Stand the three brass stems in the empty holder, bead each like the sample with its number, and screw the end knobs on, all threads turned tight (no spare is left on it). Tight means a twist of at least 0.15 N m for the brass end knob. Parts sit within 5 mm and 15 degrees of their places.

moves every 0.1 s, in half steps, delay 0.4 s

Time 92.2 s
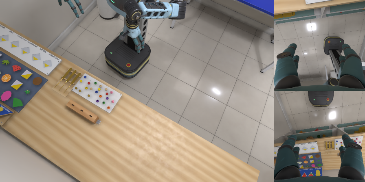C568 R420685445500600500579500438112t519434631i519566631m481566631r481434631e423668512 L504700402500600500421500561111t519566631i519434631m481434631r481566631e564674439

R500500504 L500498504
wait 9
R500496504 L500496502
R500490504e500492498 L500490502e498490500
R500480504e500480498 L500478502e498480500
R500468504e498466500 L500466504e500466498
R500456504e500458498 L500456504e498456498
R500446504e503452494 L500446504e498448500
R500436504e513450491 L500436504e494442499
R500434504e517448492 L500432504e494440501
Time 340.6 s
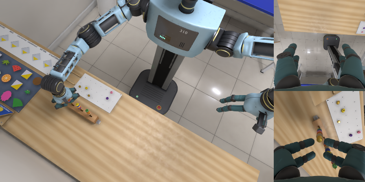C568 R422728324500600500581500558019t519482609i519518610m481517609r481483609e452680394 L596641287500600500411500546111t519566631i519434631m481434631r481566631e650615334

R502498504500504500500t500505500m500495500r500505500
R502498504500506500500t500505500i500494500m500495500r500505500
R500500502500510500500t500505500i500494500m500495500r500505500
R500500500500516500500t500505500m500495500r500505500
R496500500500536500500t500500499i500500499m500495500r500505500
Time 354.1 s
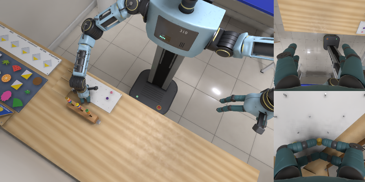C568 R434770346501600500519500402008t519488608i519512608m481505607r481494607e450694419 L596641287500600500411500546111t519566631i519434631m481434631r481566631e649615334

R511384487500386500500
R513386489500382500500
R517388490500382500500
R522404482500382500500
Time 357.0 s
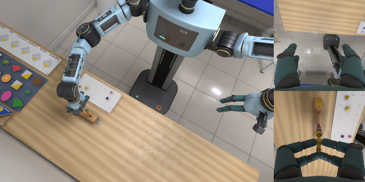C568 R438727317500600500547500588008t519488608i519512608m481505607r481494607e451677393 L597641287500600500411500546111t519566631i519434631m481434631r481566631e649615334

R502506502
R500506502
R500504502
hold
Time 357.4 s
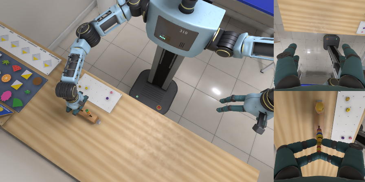C568 R437728317500600500547500588008t519488608i519512608m481505607r481494607e451677393 L596641287500600500411500546111t519566631i519434631m481434631r481566631e649615334

hold
R500500502500512500500
R498500500500526500500
R496500498500548500500
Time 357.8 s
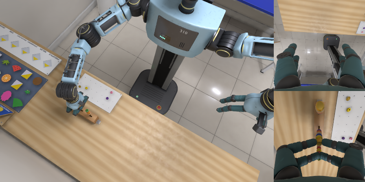C568 R437729317500600500547500588008t519488608i519512608m481505607r481494607e451677393 L597641287500600500411500546111t519566631i519434631m481434631r481566631e649615334

R495500493500568500500t500503499i500494496m500496497r500504497
R491500493500596500500t500504499m500495497r500505497e510496483
R485500492500620500500t500503499m500496497r500504497e510492481
R483502494500634500500t500504498m500495497r500505497
R480502498500640500500t500505497i500492495m500494496r500506496
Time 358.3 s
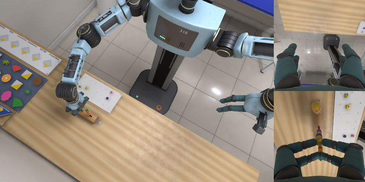C568 R437729317500600500558500581008t519488608i519512608m481505607r481494607e452677392 L597641287500600500411500546111t519566631i519434631m481434631r481566631e649615334

R480502502500642500500t500506497i500492494m500493495r500507495
R479502506500642500500
R481502510500642500500
R482500516500640500500
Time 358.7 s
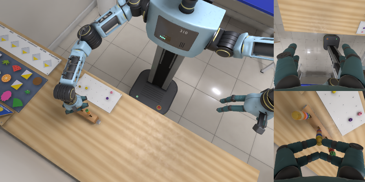C568 R434729315500600500595500530008t519488608i519512608m481506608r481494607e453677390 L597641287500600500411500546111t519566631i519434631m481434631r481566631e649615334

R486500519500640500500
R488500521500642500500
R491502523500642500500
R497500524500642502500e492514521
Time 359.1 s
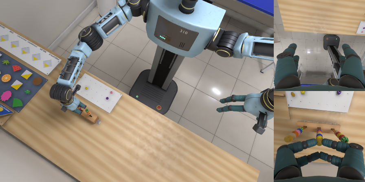C568 R431730316500600500580500440008t519488608i519512608m481505608r481494607e454678389 L597641287500600500411500546111t519566631i519434631m481434631r481566631e649615334

R501500524500642502500
R508500523500642500500
R512502521500642500500
R514500520500640500500
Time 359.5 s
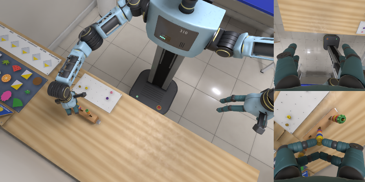C568 R429730318501600500519500402008t519488608i519512608m481505608r481494607e454680391 L597641287500600500411500546111t519566631i519434631m481434631r481566631e649615334

R516500516500640500500
R519500512500642500500
R521502508500642500500
R522500502500642500500e515520496
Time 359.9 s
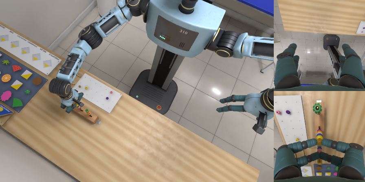C568 R430730322500600500440500420008t519488608i519512608m481505608r481494607e453683395 L596641287500600500411500546111t519566631i519434631m481434631r481566631e649615334

R522500498500642500500e517518492
R521500494500642500500e520516486
R519500490500642500500
R515500488500640500500
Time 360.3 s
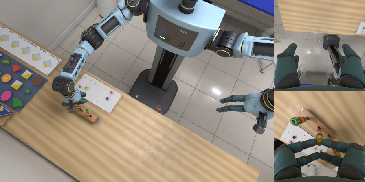C568 R433730324500600500400500502008t519488608i519512608m481505608r481494607e455689396 L597641287500600500411500546111t519566631i519434631m481434631r481566631e649615334

R512500483500642500500
R508500483500634500500
R503500488500594500500
R502500496500550500500
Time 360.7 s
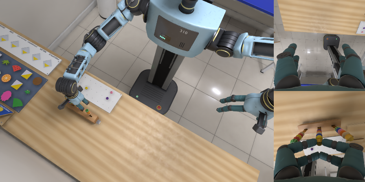C568 R436730323500600500428500569008t519488608i519512608m481505608r481494607e457691395 L597641287500600500411500546111t519566631i519434631m481434631r481566631e649615334

hold
Rt500504497i500495497m500496497r500504497
R500500502t500502499i500497499m500498499r500502499
hold
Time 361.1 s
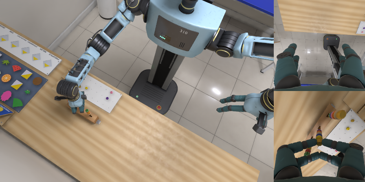C568 R438730319500600500496500600008t519488608i519512608m481505608r481494607e462693390 L597641287500600500411500546111t519566631i519434631m481434631r481566631e649615334

Rt500503498i500496498m500497498r500503498
Ri500496498m500497498r500503498
R500500504500496500500t500501499i500499499m500499499r500501499
R500500504500494500500t500499500i500501500m500501500r500499500
R500500504500490500500t500497500i500503500m500503500r500497500
R501500506500484500500t500495500i500505500m500505500r500495500
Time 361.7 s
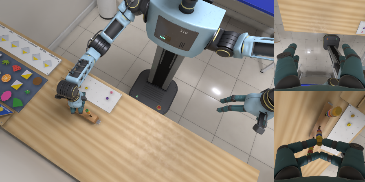C568 R437730319500600500503500600008t519488608i519513608m481506608r481494608e462693390 L597641287500600500411500546111t519566631i519434631m481434631r481566631e649615334

R501498510500462500500t500493500i500507500m500509500r500491500
R499494514500438500500t500496501i500504501m500509501r500492501e482492514
R494492517500404500500t500499501i500500501r500494501
R490492521500378500500t500501500
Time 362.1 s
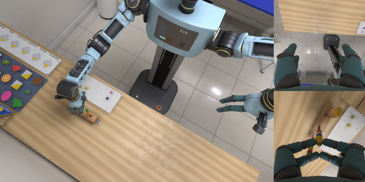C568 R437730319500600500499500600012t519486608i519515608m481508608r481492608e462693390 L597641287500600500411500546111t519566631i519434631m481434631r481566631e649615334

R486492521500362500500i500498500r500498500
R484492518500358500500t500501500
R480490514500356498500
R479492510500356498500
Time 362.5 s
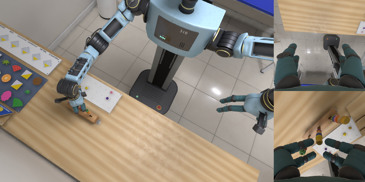C568 R437729321500600500460500591021t519481609i519519609m481517609r481484609e460692392 L597641287500600500411500546111t519566631i519434631m481434631r481566631e649615334

R477494506500356498500
R478498500498356500500
R478498496498356500500e487468495
R481498490498356500500
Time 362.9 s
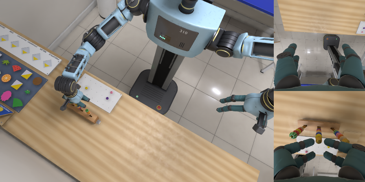C568 R434728324500600500402500520019t519482609i519518609m481517609r481483609e455688396 L596641287500600500411500546111t519566631i519434631m481434631r481566631e649615334

R483498488500356500500
R488498485500356500500
R492498481500354500500
R498498480500354500500
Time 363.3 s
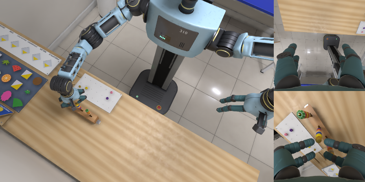C568 R430727323500600500421500439019t519482609i519518609m481517609r481482609e452684396 L596641287500600500411500546111t519566631i519434631m481434631r481566631e649615334

R502498478498354502500
R508498479498356502500
R512498481498356500500
R516498486500356500500
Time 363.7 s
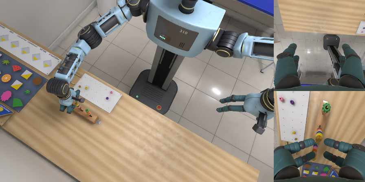C568 R428727320501600500484500401019t519482609i519518609m481517609r481482609e452680393 L596641287500600500411500546111t519566631i519434631m481434631r481566631e649615334

R519498488500356500500
R521498494500356502500
R522500498500356500500e498490502
R524500503500356500500
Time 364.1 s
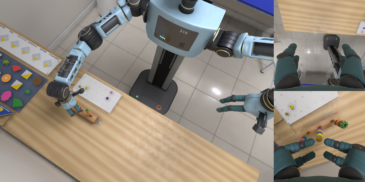C568 R429727316500600500572500431019t519482609i519518609m481517609r481482609e454677389 L596641287500600500411500546111t519566631i519434631m481434631r481566631e649615334

R523498507500356500500
R523498513500356500500
R520498516500354500500
R516500520500362500500
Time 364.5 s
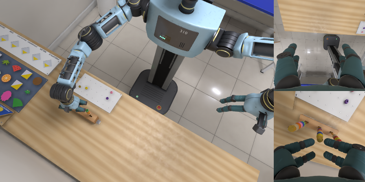C568 R433727315500600500600500509019t519482609i519518609m481517609r481482609e454676389 L597641287500600500411500546111t519566631i519434631m481434631r481566631e650615334

R508500515500402500500
hold
hold
hold
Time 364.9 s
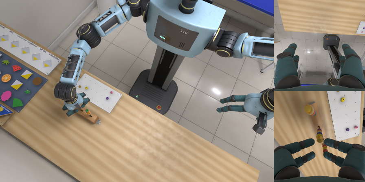C568 R436727316500600500566500575019t519482609i519518609m481517609r481482609e452676391 L597641287500600500411500546111t519566631i519434631m481434631r481566631e650615334

hold
R504498504t500505500i500495500m500495500r500505500
R504498504498502498500
R504498504498504498500t500505500i500495500m500495500r500505500
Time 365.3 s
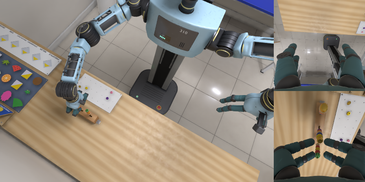C568 R437728318500600500539500592019t519482609i519518609m481517609r481482609e451676393 L596641287500600500411500546111t519566631i519434631m481434631r481566631e649615334

R502498502500506500500t500505500i500495500m500495500r500505500
R500500502500508500500t500505500i500495500m500495500r500505500
R500500500500516500500t500505500i500495500m500495500r500505500
R498500498500536500500t500500499i500499500m500495500r500505500
R495500493500562500500t500499499i500500499m500495500r500505500
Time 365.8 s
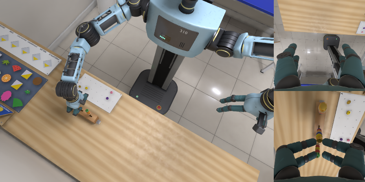C568 R437727318500600499540500592009t519488609i519513609m481513609r481487609e451676394 L597641287500600500411500546111t519566631i519434631m481434631r481566631e649615334

R491500491500594500500t500503498i500497497m500498498r500501498
R485500488500620500500t500504498i500495497m500497497r500502497
R481500490500636500500e513492475
R481500494500640500500t500504498i500494497m500497497r500503498
